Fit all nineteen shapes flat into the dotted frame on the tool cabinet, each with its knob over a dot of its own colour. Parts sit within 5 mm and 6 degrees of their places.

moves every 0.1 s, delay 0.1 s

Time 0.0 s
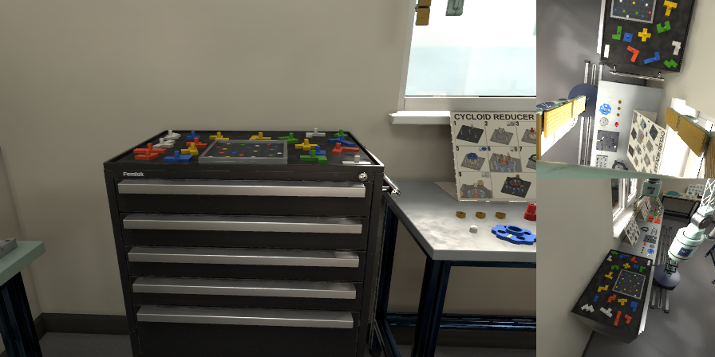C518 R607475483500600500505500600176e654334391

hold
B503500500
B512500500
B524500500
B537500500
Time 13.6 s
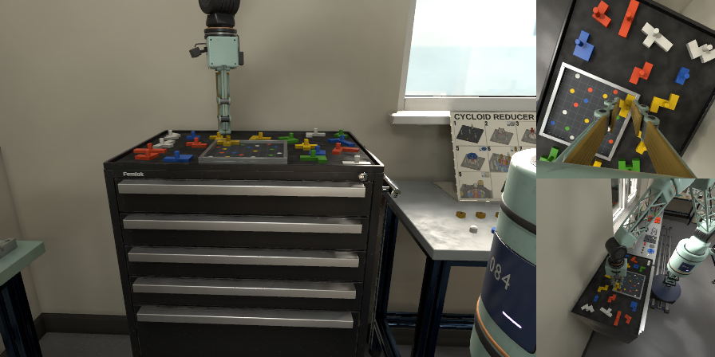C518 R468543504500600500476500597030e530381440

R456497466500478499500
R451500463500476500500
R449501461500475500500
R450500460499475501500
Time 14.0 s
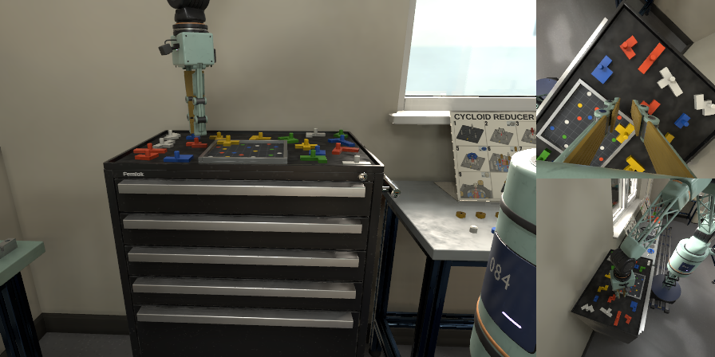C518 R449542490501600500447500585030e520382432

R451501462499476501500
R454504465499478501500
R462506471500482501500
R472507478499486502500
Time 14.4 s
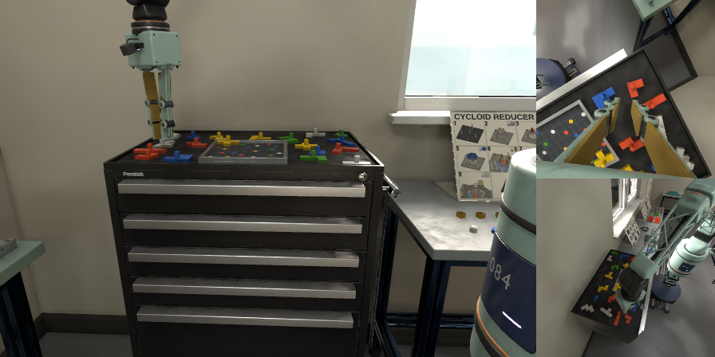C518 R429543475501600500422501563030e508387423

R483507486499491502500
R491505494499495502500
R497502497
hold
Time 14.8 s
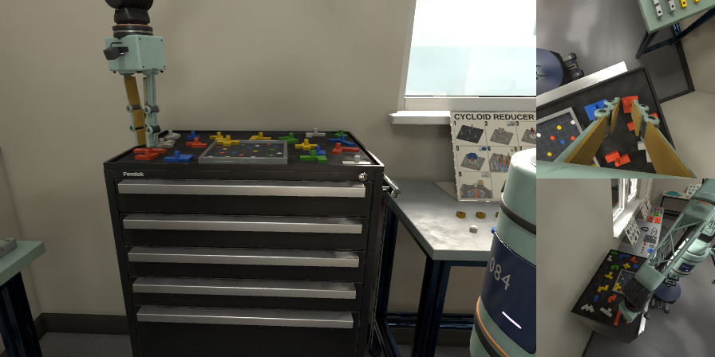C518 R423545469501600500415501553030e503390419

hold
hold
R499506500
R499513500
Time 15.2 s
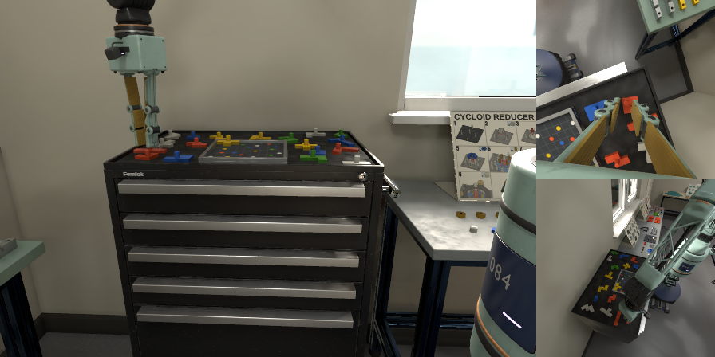C518 R423545469500600500415500553030e503390419

R499516501
R500513501
R500507500
hold
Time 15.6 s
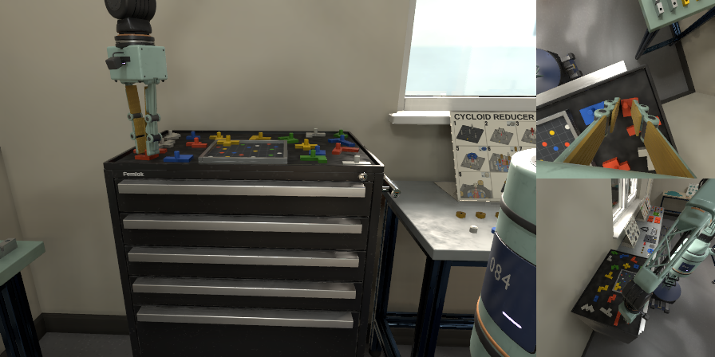C518 R423551470500600500415500553030e501393421

hold
R500499500500500500470
hold
hold
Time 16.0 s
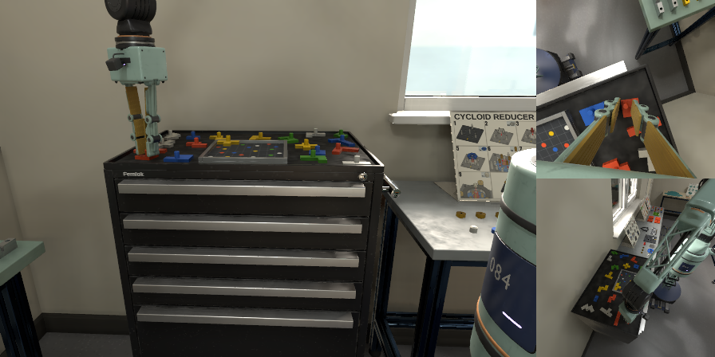C518 R423551470500600500415500553024e501393421

hold
hold
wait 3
R500490500
R501479500500501500500
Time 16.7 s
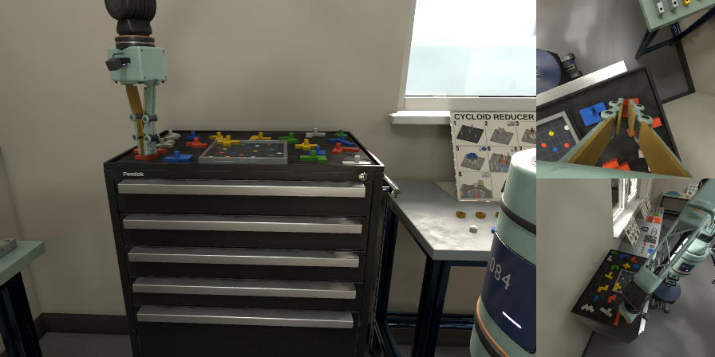C518 R423551470500600500415500553011e501393421

R506472503500505500500
R512476508500511500500
R521484514500520499500
R531492520499528499500
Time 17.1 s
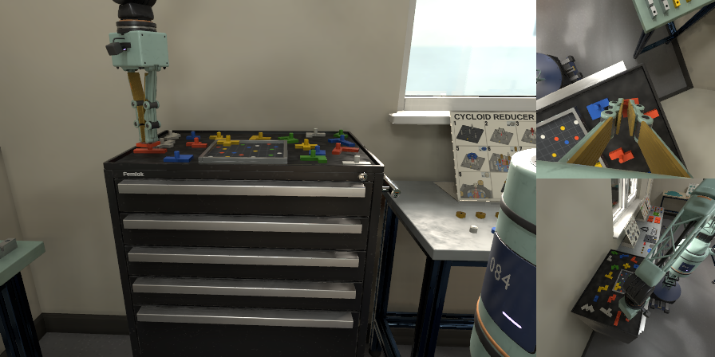C518 R425542471499600500419499559011e506387419

R539498525499535500500
R543499527499538500500
R544500527500540499500
R544500527500539498500
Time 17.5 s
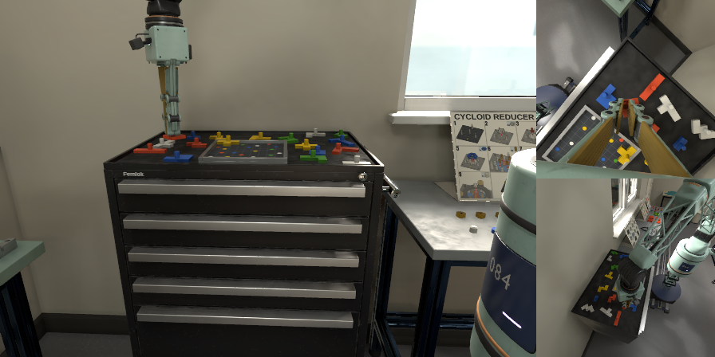C518 R440540480498600499456500590011e515382425

R543500526500538498500
R540501525500535499500
R532503520500529499500
R524504516501523498500
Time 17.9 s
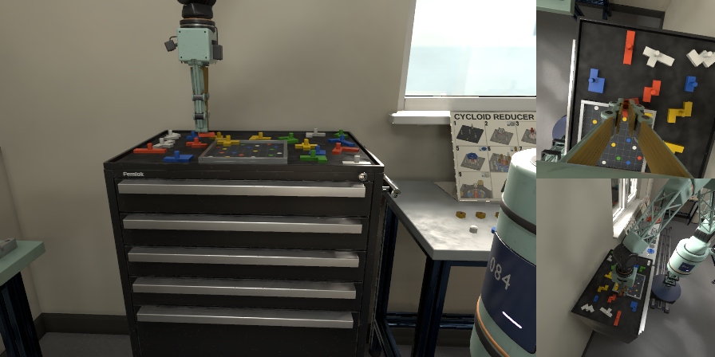C518 R458540491498600499510501600011e525378431

R515504509501514498500
R508502505501507499500
R503501502501503499500
hold
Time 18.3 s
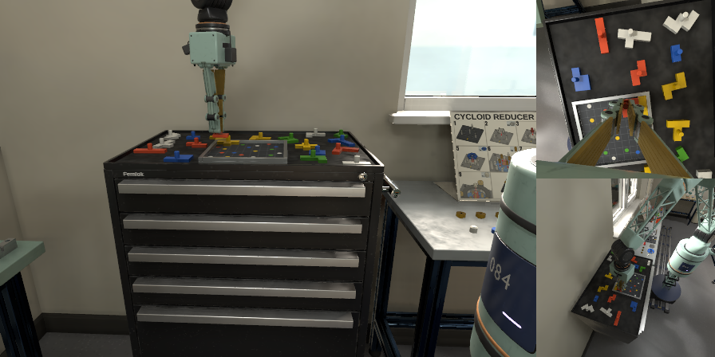C518 R465541496499600500533501594011e528378434

hold
hold
R500505500
R500511500
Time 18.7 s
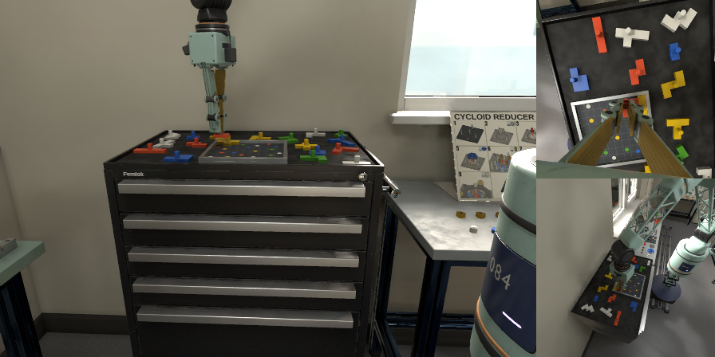C518 R465542496500600500534500594011e528378434

R500513500
R500509500
R500505500
hold
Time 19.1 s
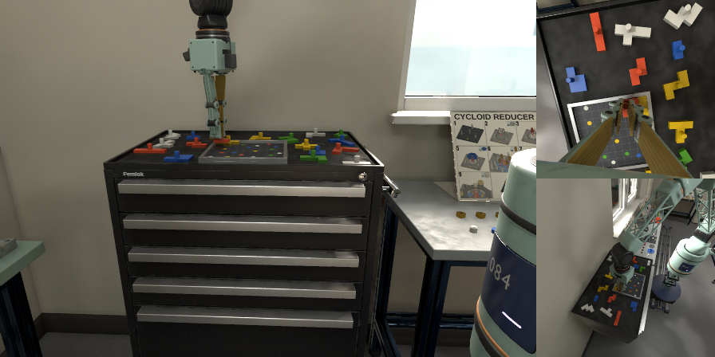C518 R465546496500600500534500594011e527380436

hold
hold
R500503500
R500506500
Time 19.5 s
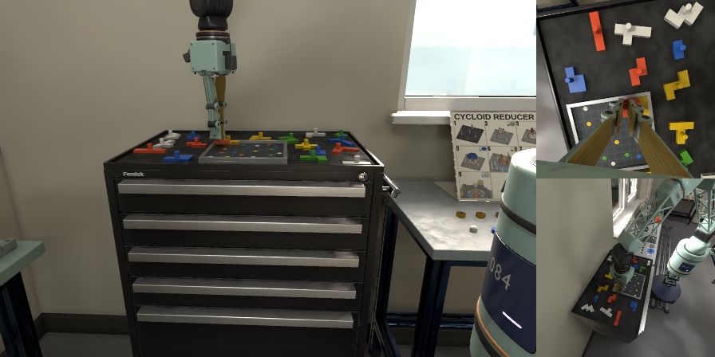C518 R465546496500600500534500594011e526380436

R500507501
R501506502
hold
hold
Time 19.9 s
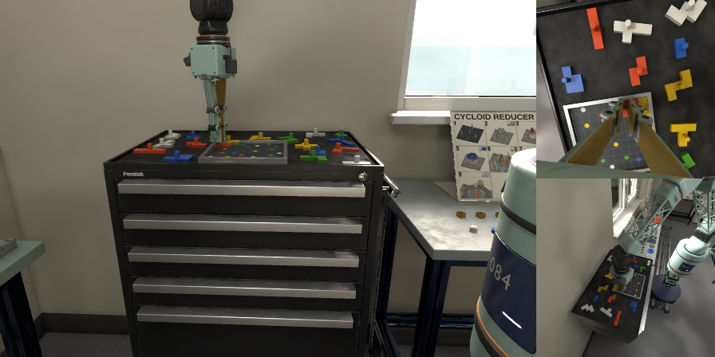C518 R466549497500600500534500594011e526382437

hold
hold
R499500500500500500510
hold
R500500500
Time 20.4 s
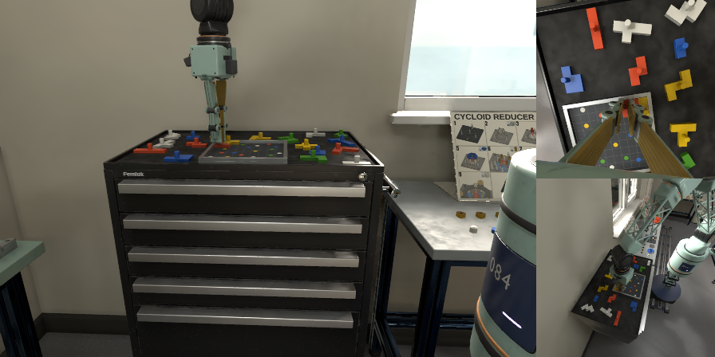C518 R465549497500600500534500594011e526382437

hold
hold
hold
R500491500
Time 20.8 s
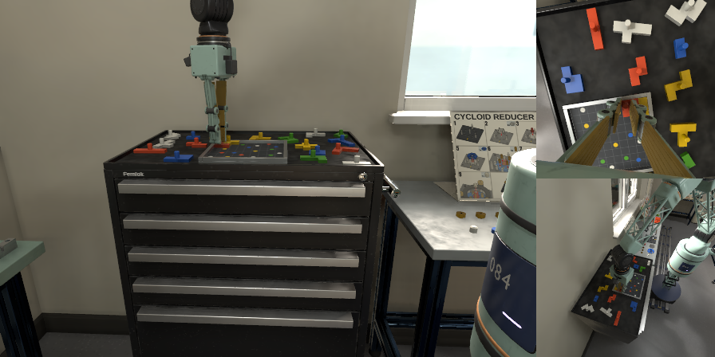C518 R465549497500600500534500594021e526382437

R501483500500501500509
R508483503500504500500
R517490508500507500500
R531495516499514500500
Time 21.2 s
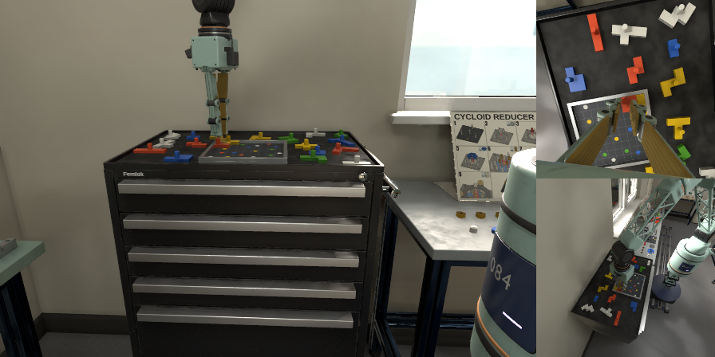C518 R467544497500600501537499593027e528379435

R545495521499520500500
R555497526499525500500
R560499528500527499500
R562500529500529499500
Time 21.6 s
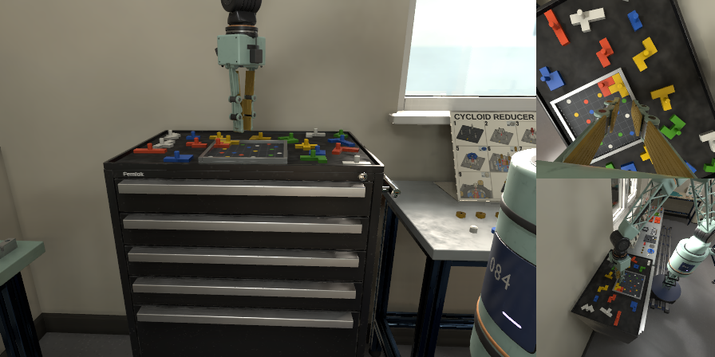C518 R486542506499600500563501577030e538375440

R563500530500529499500
R563500530500528499500
R563500530500528498500
R562501529500529498500
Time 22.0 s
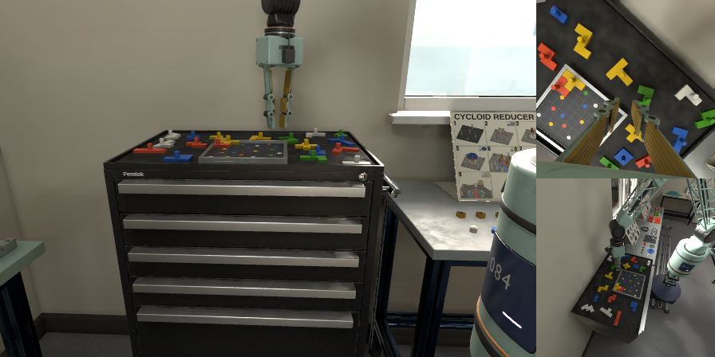C518 R513542519498600500589502545030e554372448

R562501530500529498500
R563500530500528498500
R562500530500528498500
R560501528501527498500
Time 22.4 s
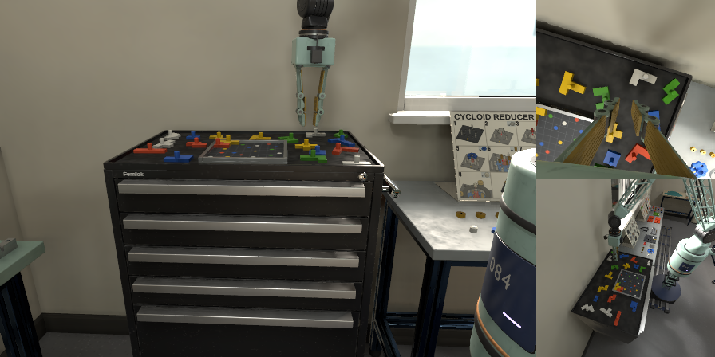C518 R539542531498600499600502505030e569372455

R556503526501526498500
R546506522501521498500
R535508517501516498500
R522508511501510498500
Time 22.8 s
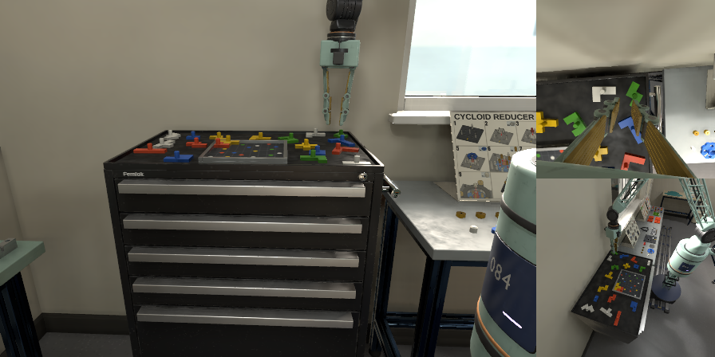C518 R560544541498600499596502471030e582374462

R511504506501505498500
R504502503
hold
hold
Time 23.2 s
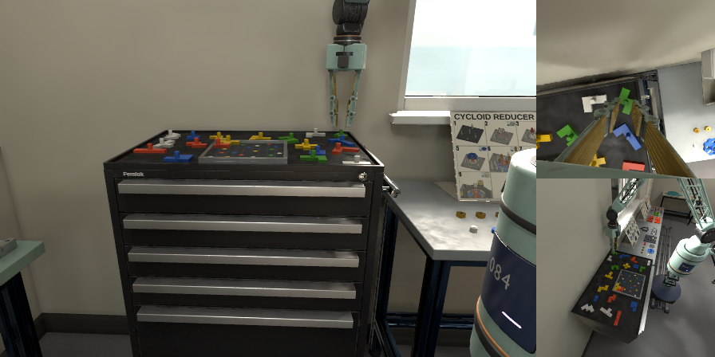C518 R565545543499600500593501464030e585376464

hold
R500507500
R500513500
R500516501
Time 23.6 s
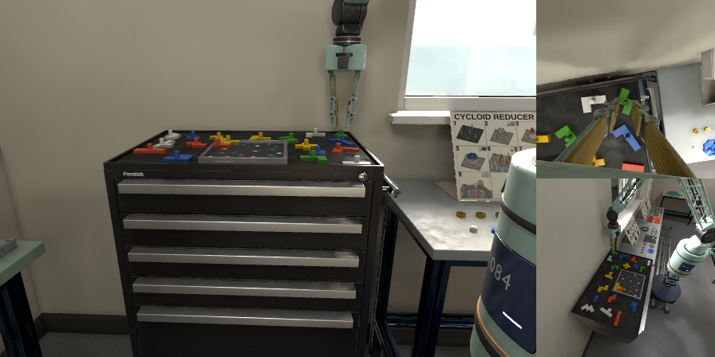C518 R565547543500600500593500464030e585376464

R500513500
R500507500
hold
hold
